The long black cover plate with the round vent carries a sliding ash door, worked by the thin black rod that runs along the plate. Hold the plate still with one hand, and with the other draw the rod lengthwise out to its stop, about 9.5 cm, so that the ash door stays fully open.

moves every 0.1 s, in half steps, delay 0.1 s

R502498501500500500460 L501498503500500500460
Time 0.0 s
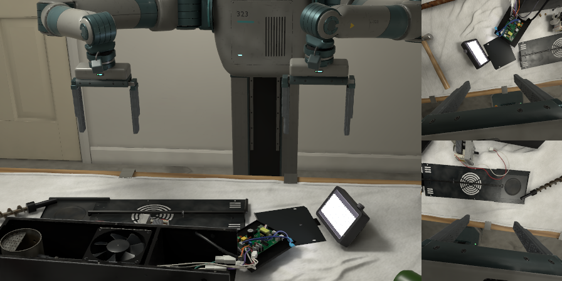C527 R428692650500600500401500512128e388637724 L556683620500600500401500512128e623631670

R505502499500500500460 L495502504500500500460
R512506495500500500460 L487508506500500500460
R523518488500500500460 L468524507500498500460
R535532476500500500460 L446540510500498500460
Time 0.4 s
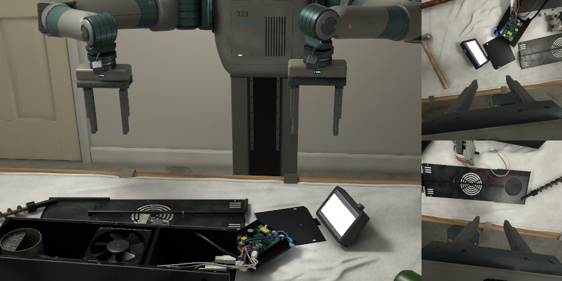C527 R429693649500600500401500512055e388637723 L554684621500600500401500511069e623631670

R547550467500500500460 L425558515500498500476
R556562458500500500470 L407572518500496500500
R562572457 L399582520
R562576457 L396588521499496502500e419544481
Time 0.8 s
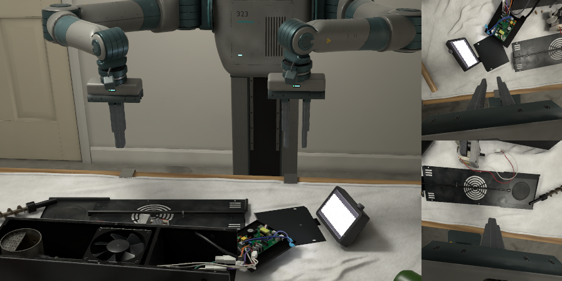C527 R437701643500600501401500512000e392640717 L541694623501600500400501510030e615636667

R558582459 L400592521499496502500
R553584464 L406598520499496502500
R546584469497500501500 L416598518499496502500
R537582475 L429598515499496502500
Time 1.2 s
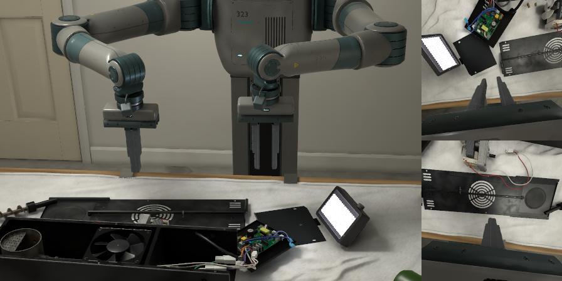C527 R446716636500600501401500512000e399646708 L524710626500600501400500507030e602643664

R528574484e526534475 L447588511
R518562489 L466576508499498502500
R512546495 L481558505
R505532499 L493542505
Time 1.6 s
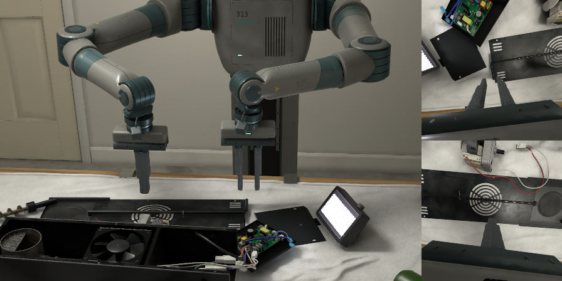C527 R450728633500600500401500512000e403652704 L515724627500600500400500506030e593652663

R504518500 L498524503
hold
R503500502
hold
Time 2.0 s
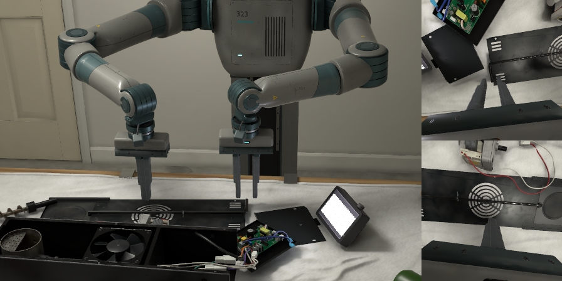C527 R451732633500600500401500512000e404654704 L514729627500600500400500506030e592656663

L503498502500498500500
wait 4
R502496504 L502496504
R502494504
hold
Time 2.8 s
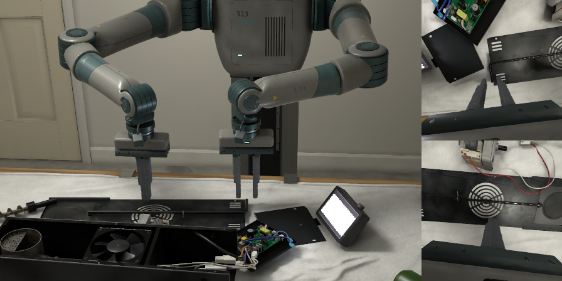C527 R451732633500600500401500512000e404654704 L515729627500600500400500505030e592656663

L503496502
hold
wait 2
R503500502
R503512502
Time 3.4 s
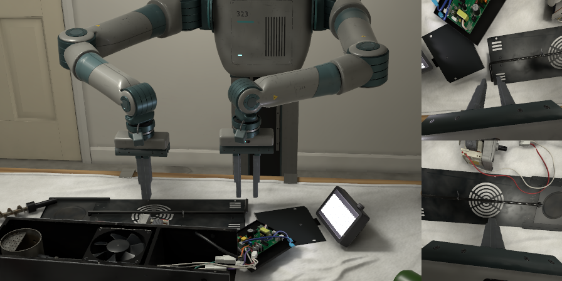C527 R451731633500600500401500512000e404654704 L515729628500600500400500505030e592656663

R503524502
R501534503
R502534501
R501532503
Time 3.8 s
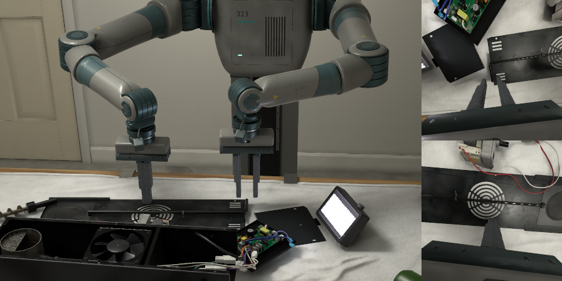C527 R451735633500600500401500512000e404656704 L515729628500600500400500505030e592656663

R501532503
hold
R501530503
R501526503
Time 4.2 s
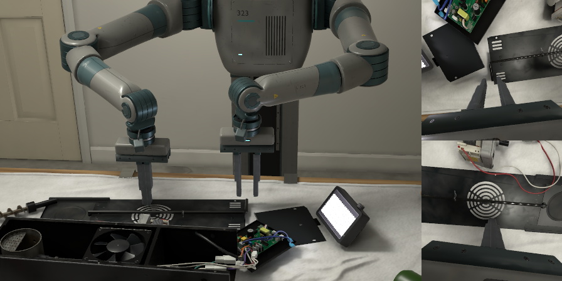C527 R451736633500600500401500512000e405657703 L515728628500600500400500505030e592656663

hold
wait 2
R501524503 L498506499
L499514497e493504500
R501522503 L498524496e495506501
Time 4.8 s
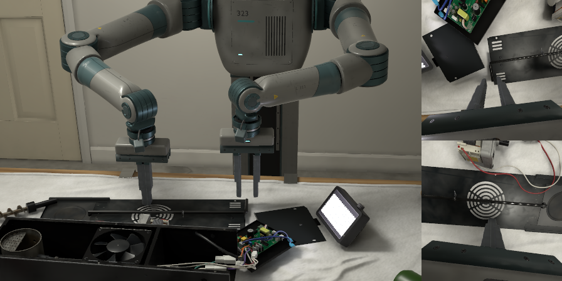C527 R451736633500600500401500512000e405657703 L515729628500600500400500505030e592656663

L499528497e493512500
L499526497
L501518498
L501510498
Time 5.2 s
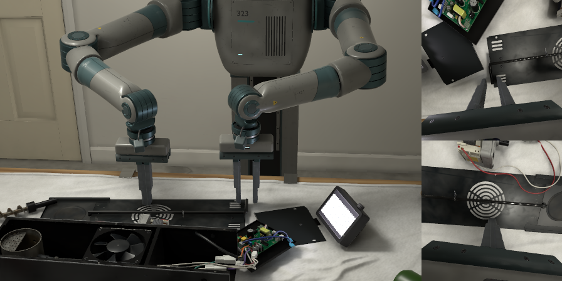C527 R451736633500600500401500512000e405657703 L515733627500600500400500505030e591658663

hold
L500502500
L500500500498502499470
hold
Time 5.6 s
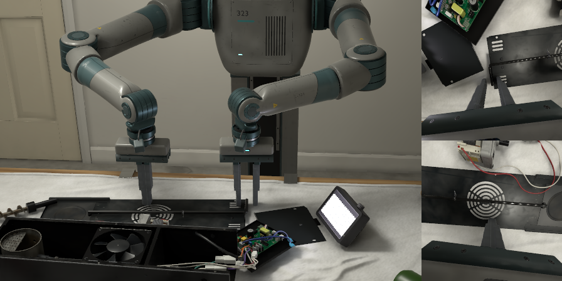C527 R451736633500600500401500512000e405657703 L515734627500600500400500505030e591659663

hold
L500500500499500502500
L502500501
L507500500
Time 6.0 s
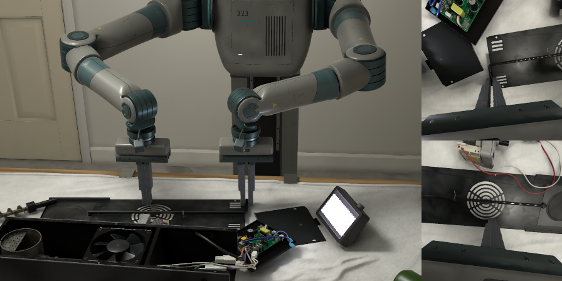C527 R451736633500600500401500512000e405657703 L515734627500600500400500505007e591659664

L514500499
L531500499
L545500498
L559500497
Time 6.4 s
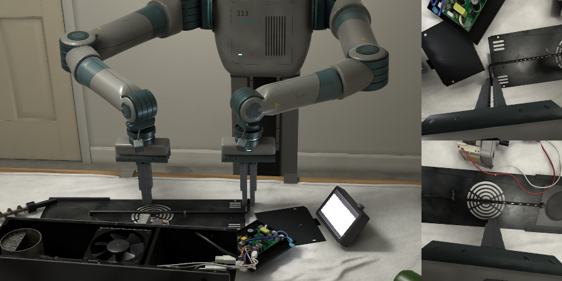C527 R451736633500600500401500512000e405657703 L516734627500600499400500505007e593659663

L566500497
L568500498
L566500497e557496505
L562500496e550494506
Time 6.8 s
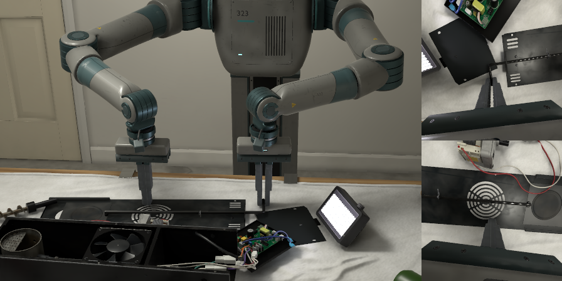C527 R451736633500600500401500512000e404657703 L528734626499600499400499505007e606659664

L555500497
L545500498
L536500498
L526500499
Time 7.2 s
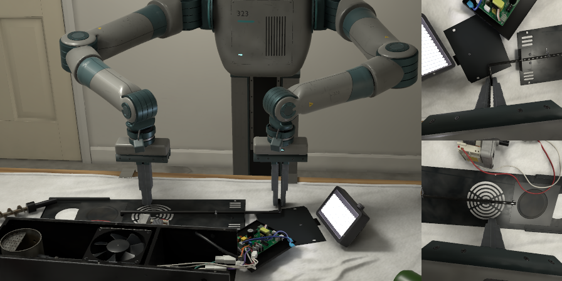C527 R451736633500600500401500512000e405657703 L536734626499600499400499505007e613658665

L517500498
L510500499
hold
hold
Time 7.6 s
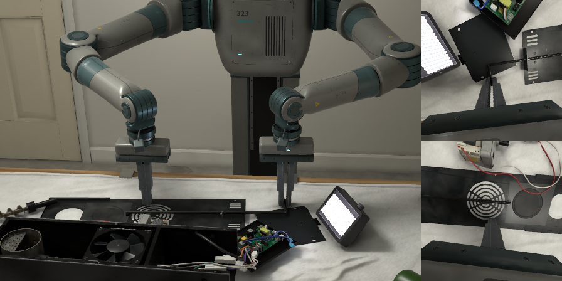C527 R451736633500600500401500512000e405657703 L538734626499600499400499505007e614658665

R501520503 L507500500501500498519
R501518503
R501516503
R502514501 L497500501
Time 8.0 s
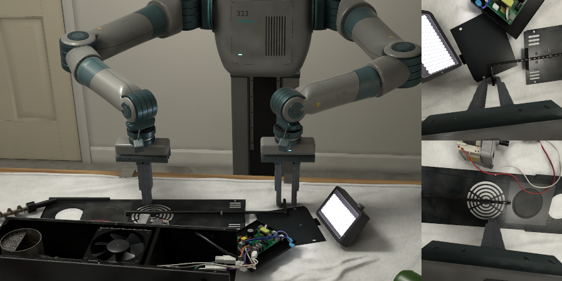C527 R451736633500600500401500512000e405657703 L539735626499600499400499505026e615658666

R503508502
R503502502 L497496501
R502482504 L499478502
R502458504500500500540 L500452504500500500540
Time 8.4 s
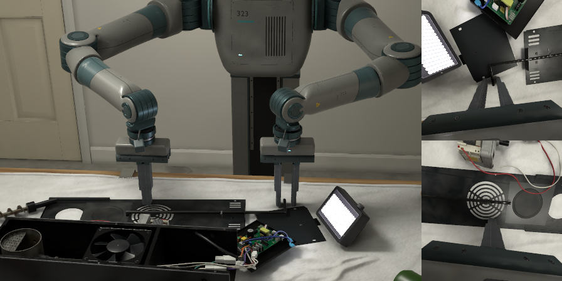C527 R451736633500600500401500512000e405657703 L539735626500600500400500505026e614658665

R503420511500500500540 L500418512500500500540
R505392524500500500540e497472501 L503392523500500500540e504440500
R506380538500500500540e483444518 L504384537500500500540
R506390550500500500540e482442520 L507390548500500500540
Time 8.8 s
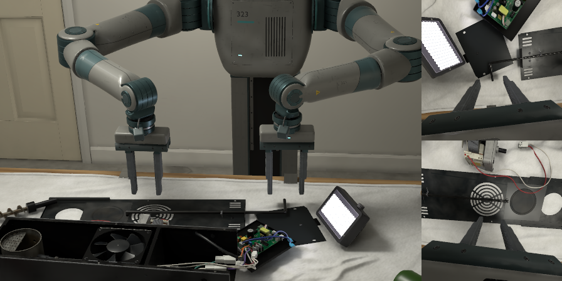C527 R451725634500600500401500512052e403652704 L539724627500600500400500505068e615652666

R505414547500500500540 L505416547500500500529
R507444541500500500536 L507444541
R506472526 L504472525
hold
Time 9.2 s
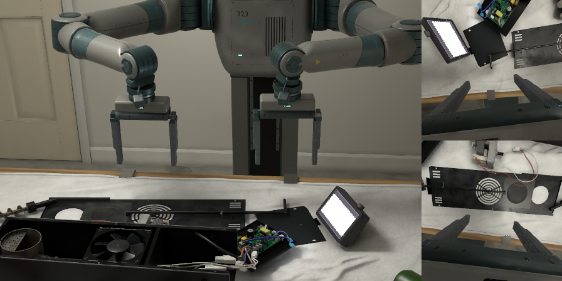C527 R452710641500600499401500512128e399644709 L539708634499600499400500505128e619643667

hold
hold
hold
hold
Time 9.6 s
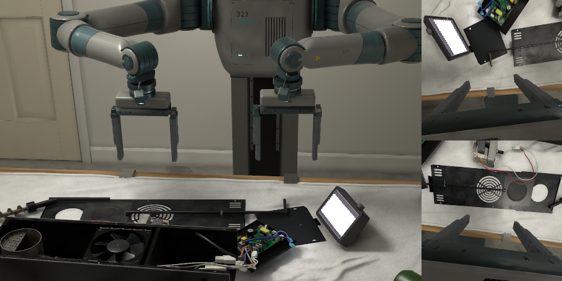C527 R452709643500600500401500512128e399643709 L539707635500600499400500505128e619642667

hold
hold
hold
hold
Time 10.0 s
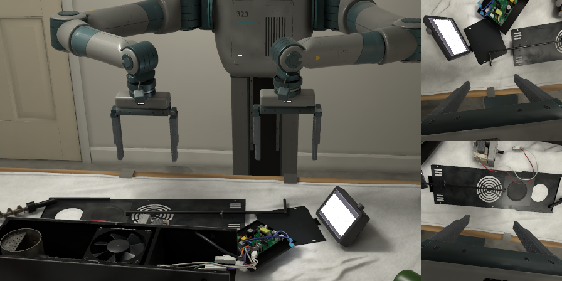C527 R452709643500600500401500512128e399643709 L539707635500600499400500505128e619642667

hold
hold
hold
hold
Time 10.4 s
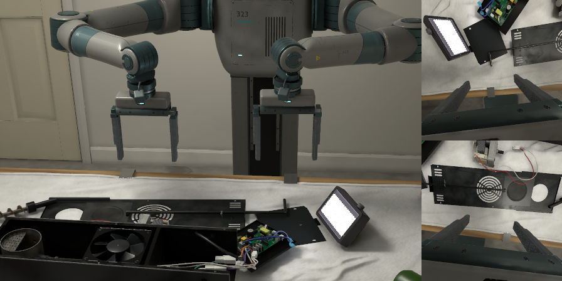C527 R452709643500600500401500512128e399643709 L539707635500600499400500505128e619642667

done
